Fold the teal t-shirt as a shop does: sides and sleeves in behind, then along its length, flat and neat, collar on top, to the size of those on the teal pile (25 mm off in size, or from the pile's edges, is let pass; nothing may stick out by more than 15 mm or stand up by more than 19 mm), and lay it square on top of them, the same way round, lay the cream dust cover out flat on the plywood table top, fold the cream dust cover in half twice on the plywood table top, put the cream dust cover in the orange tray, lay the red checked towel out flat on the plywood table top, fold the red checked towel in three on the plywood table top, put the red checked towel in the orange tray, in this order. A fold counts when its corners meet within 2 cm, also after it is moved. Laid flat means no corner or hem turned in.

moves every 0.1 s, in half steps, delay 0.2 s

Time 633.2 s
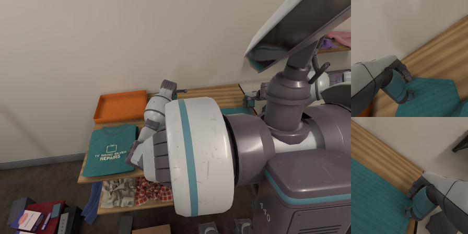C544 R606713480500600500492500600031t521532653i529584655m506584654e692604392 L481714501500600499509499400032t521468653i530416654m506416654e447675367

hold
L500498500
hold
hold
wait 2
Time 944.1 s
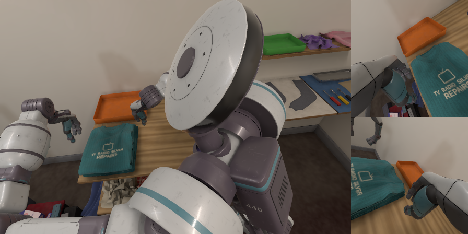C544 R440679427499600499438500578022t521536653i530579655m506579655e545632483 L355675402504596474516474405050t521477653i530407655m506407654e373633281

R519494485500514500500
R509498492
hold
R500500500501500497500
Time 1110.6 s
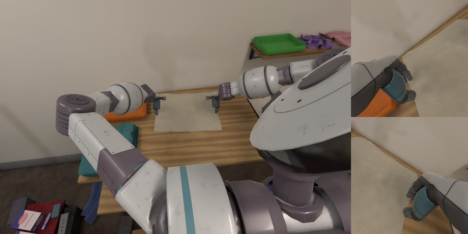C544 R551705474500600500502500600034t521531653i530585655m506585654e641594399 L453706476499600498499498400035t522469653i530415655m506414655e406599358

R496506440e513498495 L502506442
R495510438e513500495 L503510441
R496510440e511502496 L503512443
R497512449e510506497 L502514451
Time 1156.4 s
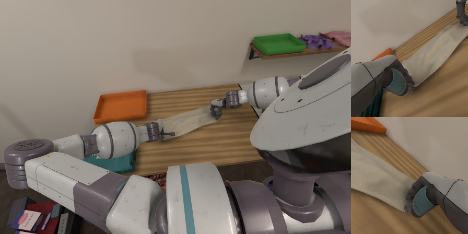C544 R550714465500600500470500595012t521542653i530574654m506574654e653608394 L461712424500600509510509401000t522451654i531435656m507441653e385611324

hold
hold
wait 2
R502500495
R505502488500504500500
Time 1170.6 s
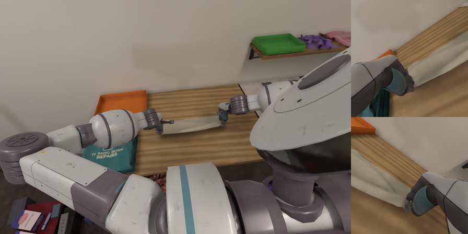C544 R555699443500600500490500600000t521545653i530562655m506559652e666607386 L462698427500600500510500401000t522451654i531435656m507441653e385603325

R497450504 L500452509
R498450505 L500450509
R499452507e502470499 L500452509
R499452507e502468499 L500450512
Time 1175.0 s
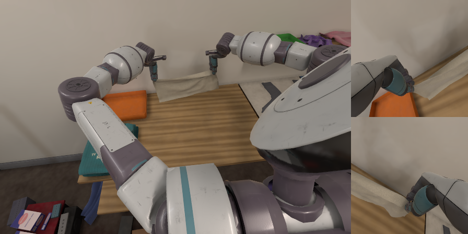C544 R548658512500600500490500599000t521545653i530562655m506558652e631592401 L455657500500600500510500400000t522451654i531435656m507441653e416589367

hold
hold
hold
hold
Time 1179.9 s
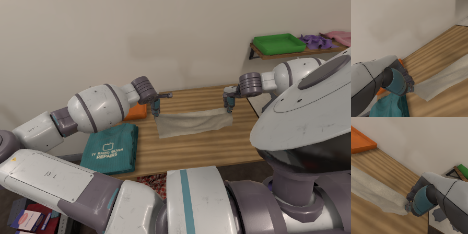C544 R556664430500600500490500599000t521545653i530562655m506559652e672589381 L463656421500600500510500401000t522451654i531435656m507441653e382591314

hold
hold
R498502505 L498502505e500492504
R500506512 L498504513
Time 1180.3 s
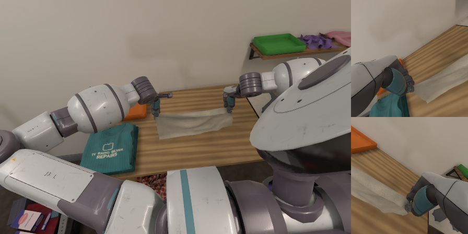C544 R556664430500600500490500599000t521545653i530562655m506559652e672589381 L463656421500600500510500401000t522451654i531435656m507441653e382591314

R497510520 L497506520
R499514526 L499512526
R497516531 L496514534
R499518535 L495514540
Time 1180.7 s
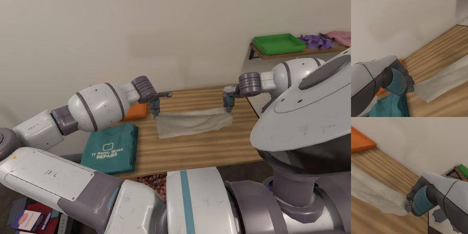C544 R556666433500600500490500599000t521545653i530562655m506559652e671590382 L462657423500600500510500401000t522451654i531435656m507441653e383590317

R497518536 L495516540
R497518536e489504509 L496516539
R497518536 L494516538
R497518536 L494516538e513494527
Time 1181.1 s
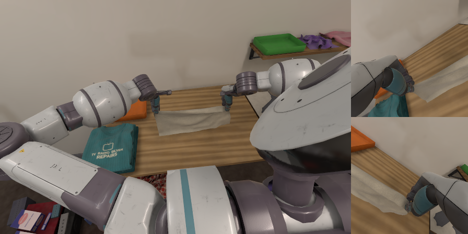C544 R555669440500600499490501599000t521545653i530562655m506559652e669592384 L462660431500600499510499401000t522451654i531435656m507441653e385591322

R496516534 L496516539
R496516534 L496516539
R498520533 L496522537
R496516534 L496518539
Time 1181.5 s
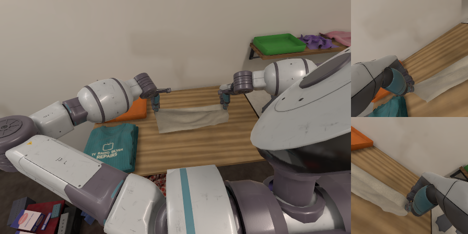C544 R555673447500600499490501599000t521545653i530562655m506559652e666593386 L461663439500600500510500401000t522451654i531435656m507441653e387590328

R498514533 L496518539
R497514531 L496518537
R498514533 L496518537
R497516531 L496520537e516498528
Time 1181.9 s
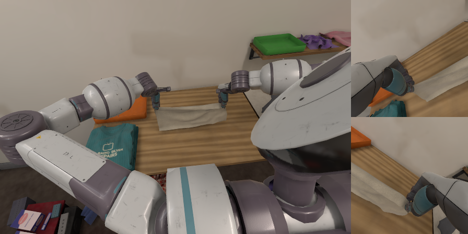C544 R554676454500600499490501599000t521545653i530562655m506559652e664596388 L460668447500600499510499401000t522451654i531435656m507441653e390592333

R497516531e487504510 L497522536
R496518530e487504510 L497522536
R496518530e483506510 L496524534
R499518531 L495520535
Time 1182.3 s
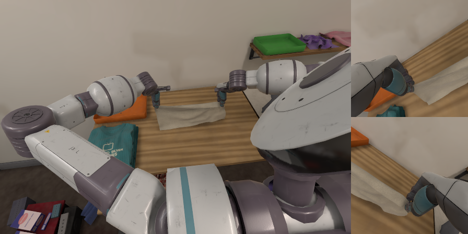C544 R553680461500600499490501599000t521545653i530562655m506559652e661598390 L459672454500600499510499401000t522451654i531435656m507441653e393592339

R498520529 L497524531
R499526526 L498530529
R499524526 L497530531
R497522527 L497528531
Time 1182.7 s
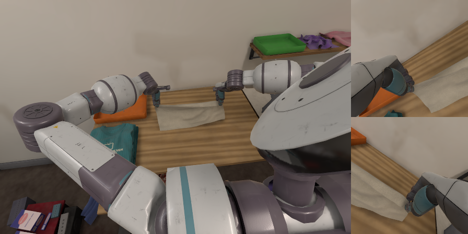C544 R553684466500600499490501599000t521545653i530562655m506559652e657600391 L458677461500600499510499401000t522451654i531435656m507441653e396594344

R499524526 L496530530
R497524527 L496530530
R499524526e484508509 L496528530e518508524
R499524526 L498530529
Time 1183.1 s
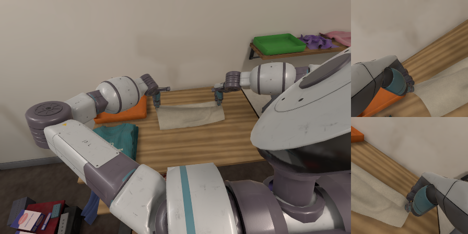C544 R552688472500600499490501600000t521545653i530562655m506559652e655603393 L458683467500600499510499401000t522451654i531435656m507441653e399597349

R499524526 L499528531
R497522527 L496532530
R496524525 L496530530
R498524524502500499500 L496530530
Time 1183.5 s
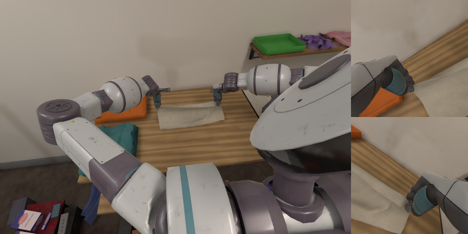C544 R552693477500600499490501600000t521545653i530562655m506559652e651605395 L457689473500600499510499401000t522451654i531435656m507441653e403599354

R498524524 L496530530
R498524524 L497530531e523510524
R499524526 L496530530
R499524526 L497528531
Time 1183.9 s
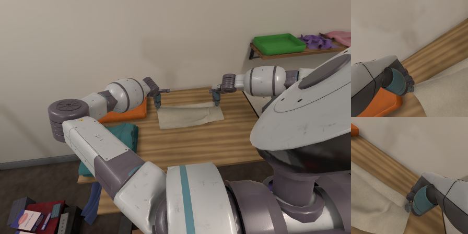C544 R551698482500600500490500600000t521545653i530562655m506559652e647609396 L457695480500600499510499401000t522451654i531435656m507441653e407603358

R498526524 L498532529
R497524527 L497530531
R498522529e479508507 L497528531
R498520529 L495524532
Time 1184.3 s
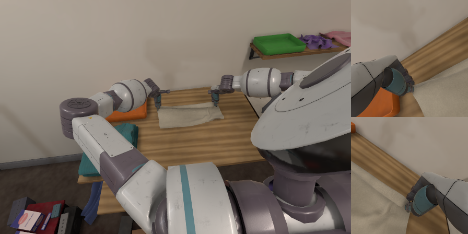C544 R551703488500600500490500600000t521545653i530562655m506558652e643612397 L456701486500600499510499401000t522451654i531435656m507441653e412606363

R498516529 L496524534
R497516531 L495522535
R496516534 L497520536e531512526
R496516534 L496520537
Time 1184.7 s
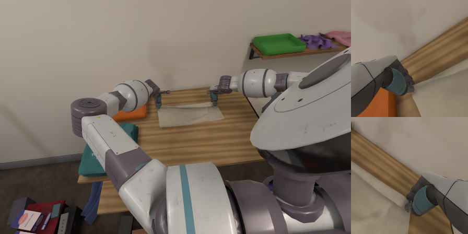C544 R550707493500600500490500600000t521545653i530562655m506558652e638614399 L455707493500600499510499401000t522451654i531435656m507441653e417610368

R497514531 L497516536
R498510529 L496514530
R498508522 L498510522
R500504516 L497506515
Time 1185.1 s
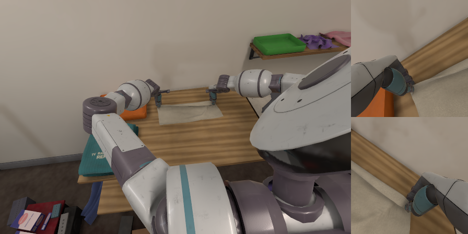C544 R549710500500600499490501599000t521545653i530562655m506559652e633617400 L455710500500600499510499400000t522451654i531435656m507441653e423613373

Re490496503 L499502510
hold
R500500500
hold
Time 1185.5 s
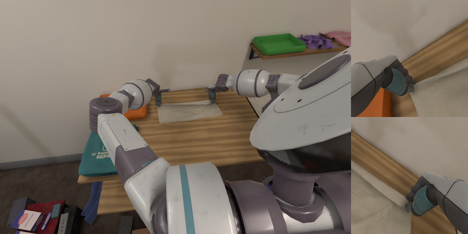C544 R549711503500600500490500600000t521545653i530562655m506559652e631617401 L454711503500600500510499401000t522451654i531435656m507441653e426615374

hold
hold
R500502504t505535485i499477489m501495497 L501500502t504463483i497526488m500507496
R499502507t502517493i500494496m500507500 L500502504500498500500t502483492i499508496m499494499
R499502510t501496499i500514500m500515501 L499502507t500507498i499489499m500485501
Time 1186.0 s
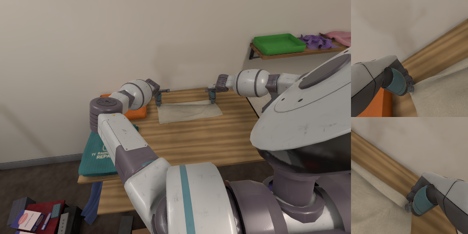C544 R549711503500600500490500600000t521545653i530562655m506559652e631617401 L454711503500600500510500401000t522451654i531435656m506441653e426615374

R500502512t501488500i500520500m500521502 L499504510t499517499i498483499m500481501
R500504516t501484501i500521499m500521502 L500502512t500520501i499480499m500480502
R500504521i500513500m500512502 L498502513t500513501i500489500m500488501
R498502522t500496501i500504500m500504501 L498500513t500504500i500497500
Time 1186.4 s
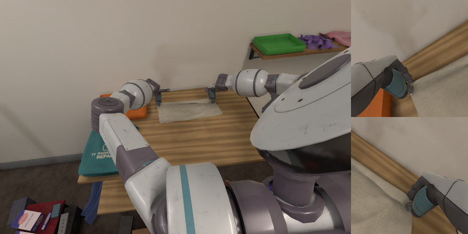C544 R549712505500600500490500600017t522539652i530577654m506576653e629618401 L454712504500600500511500401016t521460653i530423655m506425654e427616375

R498500522i500499501 L498500513
R497500520t500501500 L498500513t500499500
R500500521 L498500513
R500500521 L496500514
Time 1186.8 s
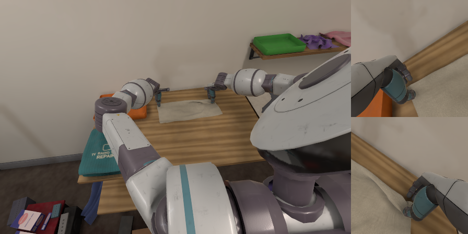C544 R549712509500600500490500600032t522532654i530584655m506584655e625620402 L454712507500600500511500401031t521468653i530416655m506416654e430617377

R498498522 L499500514
R498500522 L499498514
R498500522 L498498513
R497500520 L496498514
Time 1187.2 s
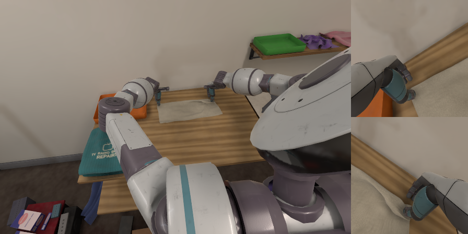C544 R548712513500600500490500600030t522532653i530583655m506584655e621621402 L453712509500600499511499401031t521467653i530416655m506416654e433618378

R497498520e477498504 L499498514
R499498519 L499498514
R501498518 L497498511
R498498513 L496498509
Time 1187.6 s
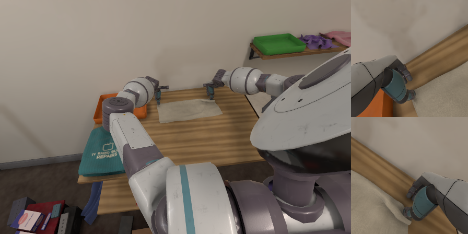C544 R548712518500600500490500600030t522532653i530583655m506584655e616622403 L453712512500600499511499401031t521467653i530416655m506416654e435620380

R500498509
hold
L500500500
hold
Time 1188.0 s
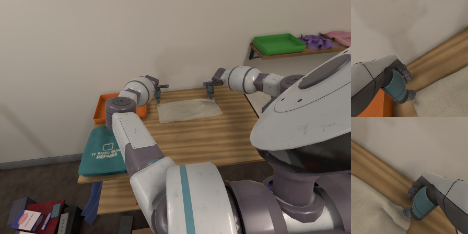C544 R548712520500600500490500600030t522532653i530583655m506584655e614622403 L452711514500600499511499401031t521467653i530416655m506416654e437620380

hold
R502490499t500496500i500504500m500504500 L498490501t500504500i500497500m500496500
R504478500t500493500i500507500m500507500 L497478499t500507500i500493500m500493500e491480496
R510462497 L494462497503500501500i500494500m500494500e480470493
R512452493500498500500 L492454491e472468491
